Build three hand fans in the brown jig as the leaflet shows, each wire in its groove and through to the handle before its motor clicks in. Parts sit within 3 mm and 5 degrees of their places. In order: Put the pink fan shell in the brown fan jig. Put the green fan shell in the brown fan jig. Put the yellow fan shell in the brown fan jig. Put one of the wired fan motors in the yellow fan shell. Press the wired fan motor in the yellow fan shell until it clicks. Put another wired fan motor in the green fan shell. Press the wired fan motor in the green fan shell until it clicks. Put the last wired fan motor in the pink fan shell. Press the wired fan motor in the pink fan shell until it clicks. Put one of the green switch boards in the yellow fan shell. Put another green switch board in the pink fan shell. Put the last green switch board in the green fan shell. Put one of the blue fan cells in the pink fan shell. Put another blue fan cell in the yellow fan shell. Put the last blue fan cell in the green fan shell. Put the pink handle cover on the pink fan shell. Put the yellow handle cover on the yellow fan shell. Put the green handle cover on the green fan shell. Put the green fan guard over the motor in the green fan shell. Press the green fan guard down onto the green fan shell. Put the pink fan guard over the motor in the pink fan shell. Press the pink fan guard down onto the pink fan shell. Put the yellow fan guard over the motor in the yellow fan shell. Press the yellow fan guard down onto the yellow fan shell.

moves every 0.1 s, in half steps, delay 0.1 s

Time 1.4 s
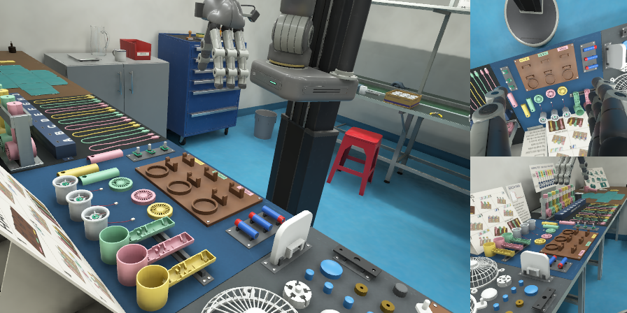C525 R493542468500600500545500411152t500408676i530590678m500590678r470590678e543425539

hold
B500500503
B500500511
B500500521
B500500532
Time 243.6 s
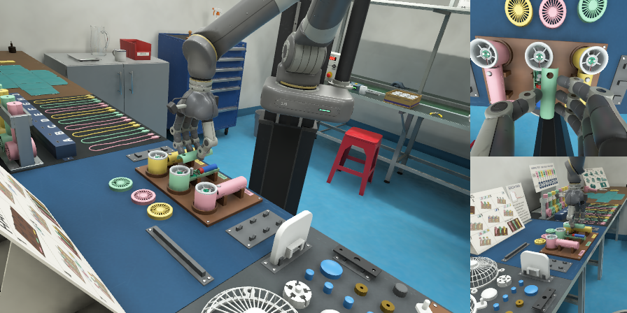C525 R487601472500600499429501571024t500476675i530523678m500523678r470523678e560469460

R526524503e506508493
R506520499e494510492
R500506500499500498500e495504498
Re498500501
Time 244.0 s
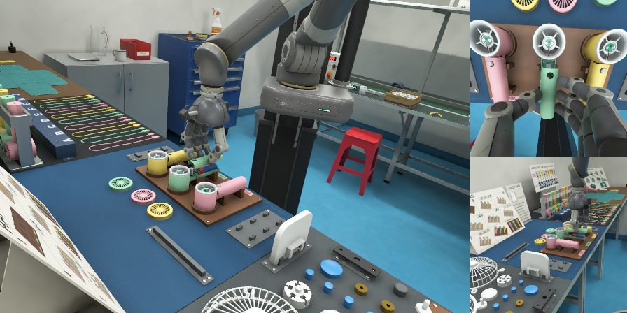C525 R492604473501600499429501571024t500476675i530523678m500523678r470523678e564469460

hold
hold
R498508492502500508500
R498516486504500514500
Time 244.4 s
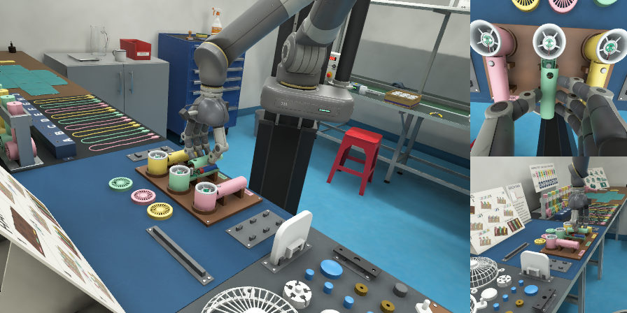C525 R492604473500600499429501571024t500476675i530523678m500523678r470523678e564469460

R498520486
R496522491499502503500
R495520498
R498514501
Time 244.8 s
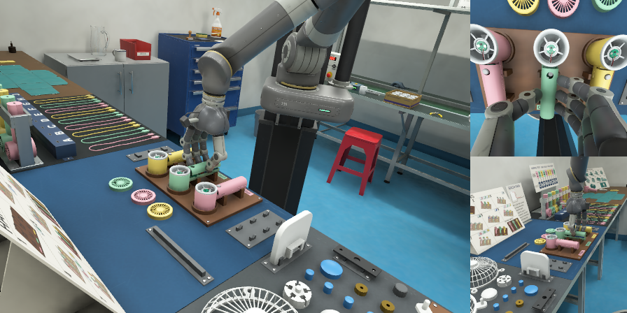C525 R491609470495600500430496571024t500476675i530523678m500523678r470523678e567473457

R502506499
Ri500494498
hold
hold
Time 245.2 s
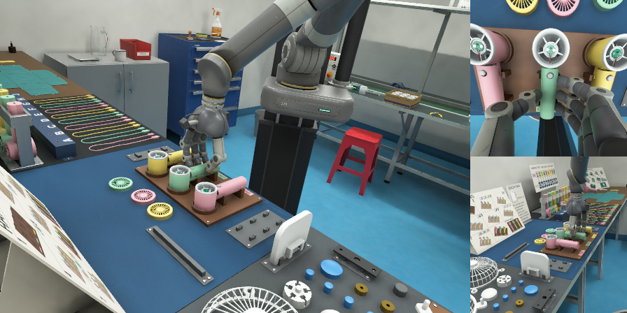C525 R491610470495600500430497571024t500476675i530523678m500523678r470523678e566474456

R500510500
R500518500
R502522499t500510497i500493498m500493498r500494498
R502522499t500514496r500493498
R502512499t500516495i500491498m500491498r500491498
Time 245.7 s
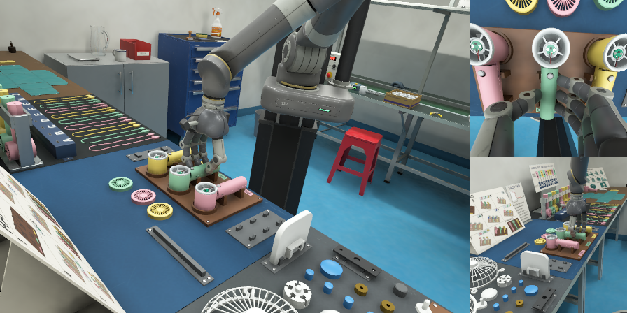C525 R491611470495600500430497571024t500476674i530523677m500523677r470523677e565475456

R502504499t500517495
R500502500t500517494
Rm500490497
Rt500515495m500491497
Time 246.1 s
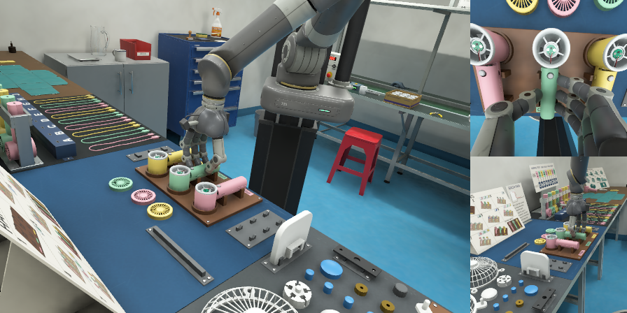C525 R491610470495600500430497571023t500477675i530523678m500523678r470523678e566474456

Rt500514496i500492498m500492498r500492498
Rt500510497i500494498m500494498r500494498
Rt500504499i500498500m500498500r500498500
Rt500499500i500501500m500501500r500501500
Rt500498500i500502500m500502500r500502500
Rt500497500i500503500m500503500r500503500
Rt500496500i500504500m500504500r500504500
Rt500486500i500514500m500513500r500512500
Rt500476500i500520500m500520500r500519500
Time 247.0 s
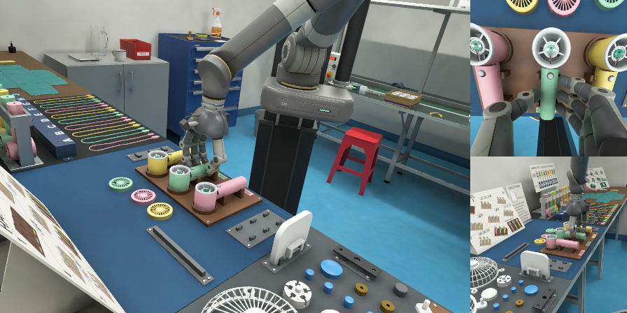C525 R491611470495600500430497571030t500473675i530526678m500526678r470526678e566474456

Ri500519500m500519500r500519500
Rt500486501
hold
hold
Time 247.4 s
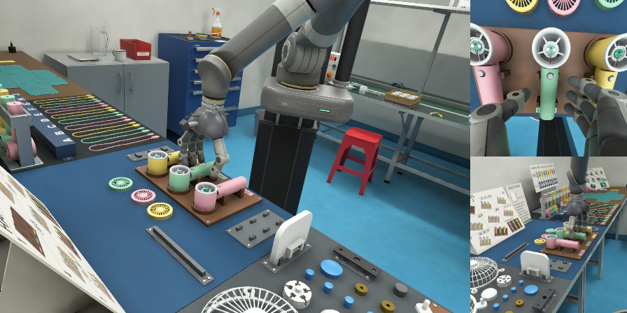C525 R491611470495600500430496571070t500452675i530546678m500546678r470545678e565475456

hold
hold
R500496500
R500482500
R497466499
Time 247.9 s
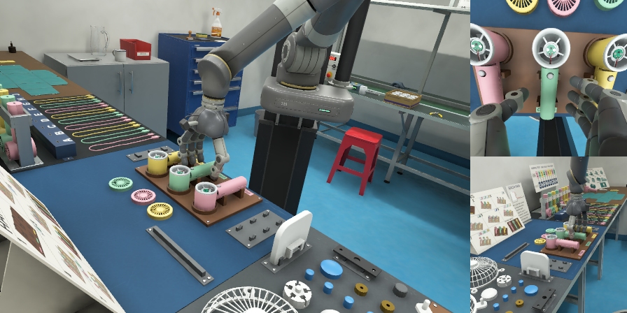C525 R491610470495600500430497571074t500450676i530547678m500547678r470547678e566474456

R480454494500506500500
R457450487502514499500
R431468479501520497500
R414490476499524498500
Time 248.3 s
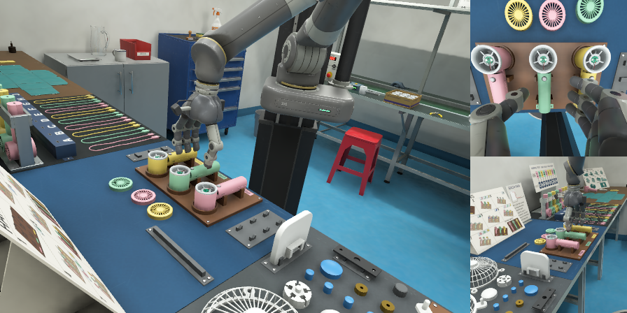C525 R485600468495600501435496576074t500450676i530547678m500547678r470548678e567471459

R407500475499526498500
R409500476499526498500
R409500476499526498500e435550473
R409500474499526498500
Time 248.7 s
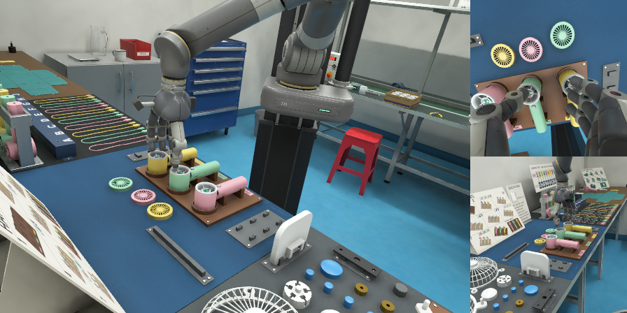C525 R464600463497600501452498588074t500450676i530548678m500548678r470548678e553479452

R409504474499524498500
R412512477499524498500
R425528480498520501500
R439540482498514501500
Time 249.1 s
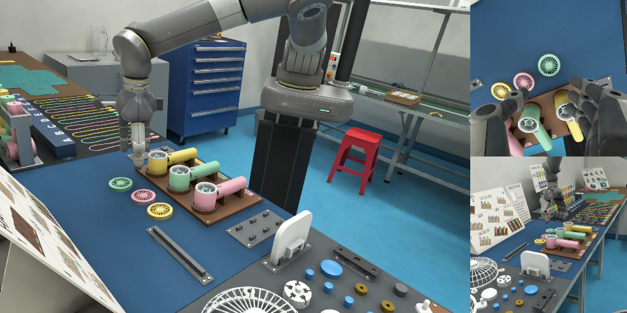C525 R444602458500600502469498595074t500450676i530548678m500548678r470548678e536491449

R459536488
R475528494499502503500
R492514497
hold
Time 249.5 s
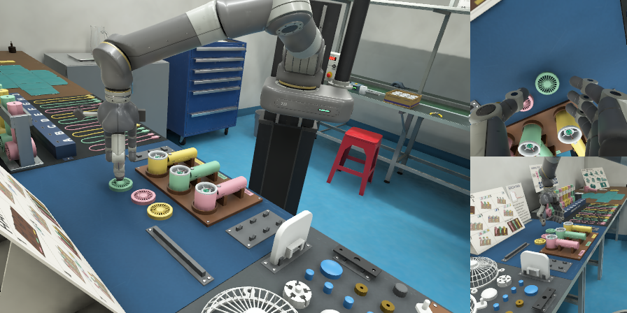C525 R436609455500600502474498597074t500450676i530548678m500548678r470548678e527500448

hold
hold
R500500500
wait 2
R500516500500510500500
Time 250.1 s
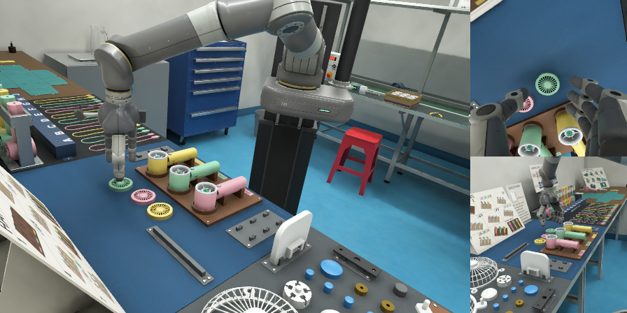C525 R436609455499600502474498597074t500450676i530548678m500548678r470548678e527500448

R502532499500518500500
R502542499500516500500
R502542499498510501500e496532491
R500536500498506501500e497528493
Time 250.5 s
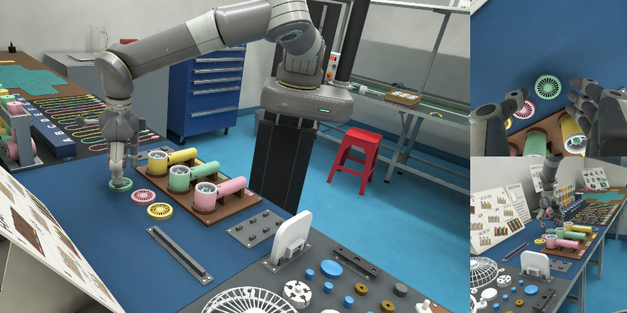C525 R437615455500600502483498599074t500450676i530548678m500548678r470548678e526505446

R501526502
R501514502
hold
hold
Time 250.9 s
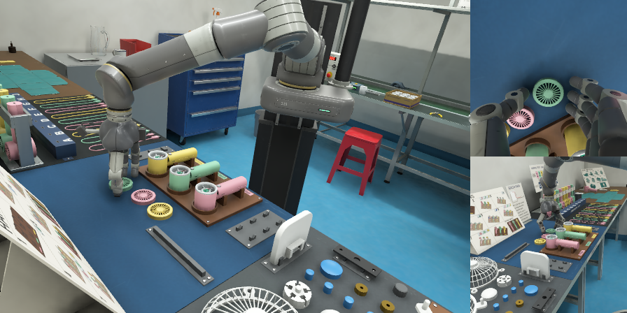C525 R437621455500600501486499599074t500450676i530548678m500548678r470548678e526509445

R500502500
R500500500t500501499
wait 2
Rt500505500i500495500m500495500r500495500
hold
Rt500505500i500495500m500495500
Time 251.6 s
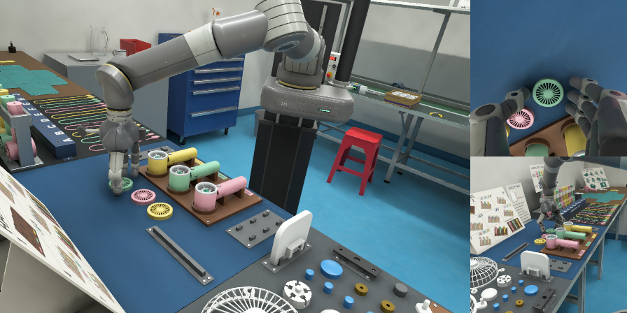C525 R437621455500600501486499599070t500452676i530546678m500546678r470546678e526509445

Rt500505500i500495500m500495500r500495500
Rt500505500i500495500m500495500r500495500
Rt500505500i500495500m500495500r500495500
Rt500503500i500499500m500499500r500499500
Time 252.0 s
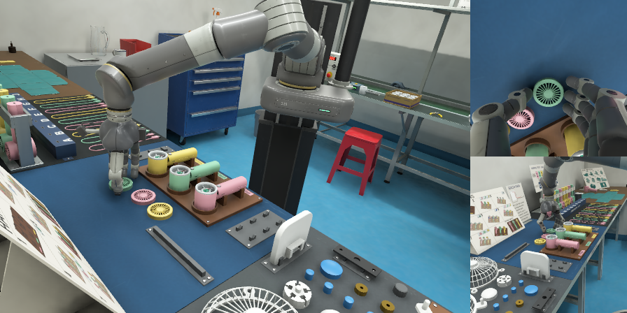C525 R437621455500600501486499599060t500457676i530540678m500540678r470541678e526509445

Rt500505499i500498499m500497499r500498499
Rt500506499i500498499r500498499
Rm500496499
R500490500t500506499i500497500m500494499r500497500
R500470500
R504452500t500506499
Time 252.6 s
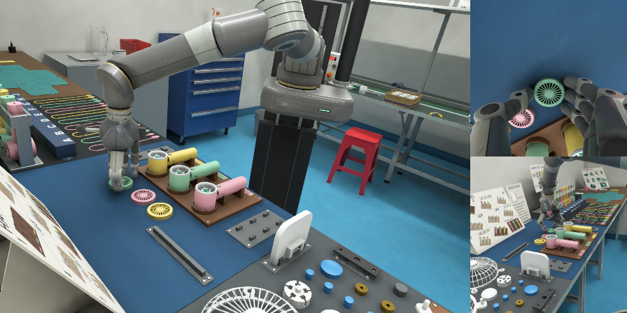C525 R437620455500600501486499599058t500460675i530537677m500541678r470537677e526509446

R509438500m500493499
R520432500500498500500i500499500m500492499r500499500
R533432500501496497500
R549440501501496497500m500493500e552456502
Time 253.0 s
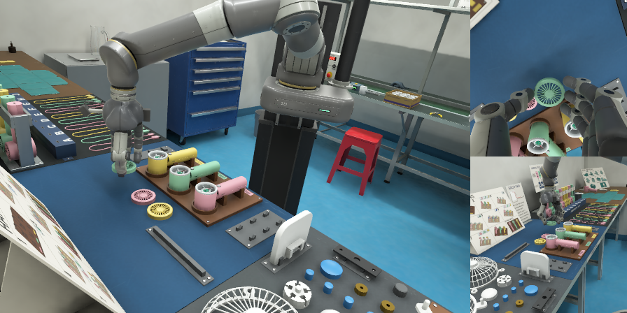C525 R439607455499600501486499599057t500460675i530535678m500541678r470535678e530499447

R567454502500494500500t500504500m500494500
R584470501500492500500i500501500r500501500
R594484503502492499500t500502500m500495499
R594494503502492499500
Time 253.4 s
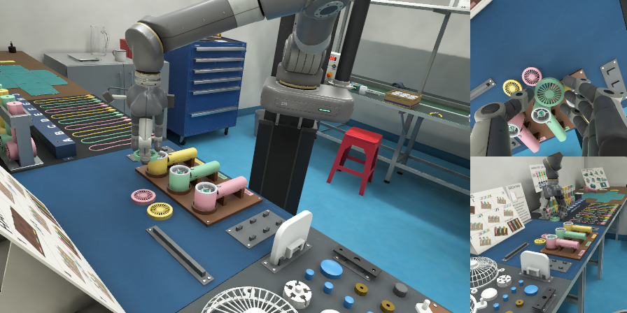C525 R456596455499600500480500598057t500460676i530535678m500541679r470535678e545489448

R591500502501492497500t500501500i500501500r500501500
R576500502501494497500
R552500502502496499500
R529502500t500503499m500495499
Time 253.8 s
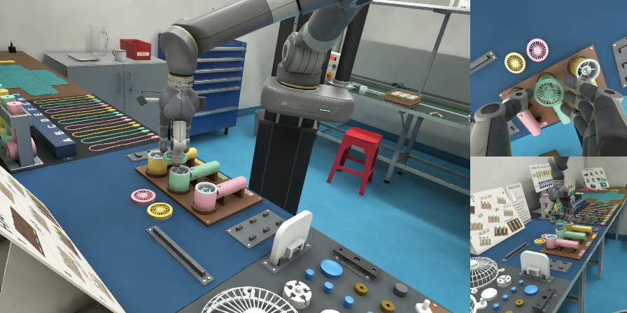C525 R474596456499600500475500597058t500459676i530536678m500540678r470536678e562482450

R511502499t500504499
R503500501501500497500t500505499m500494499
Ri500499500r500499500
Rt500506499
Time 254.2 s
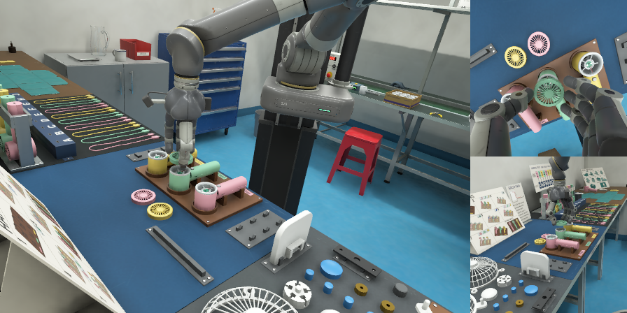C525 R477596456500600501475499597057t500460676i530536678m500540678r470536678e565481451

hold
Rt500505499
Rt500504499m500495499
Rt500503499i500501500r500501500
R497508499t500502500m500496500
R497520497497500499500
R497528497t500503499m500494499e488518488
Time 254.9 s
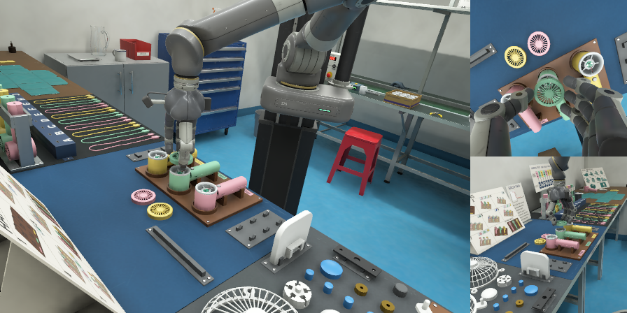C525 R477597456500600501475499597057t500460676i530535678m500541678r470536678e564482451

R497532499t500505499i500499500m500493499r500499500e491522486
R499528498e493518490
R500520500
R500510500
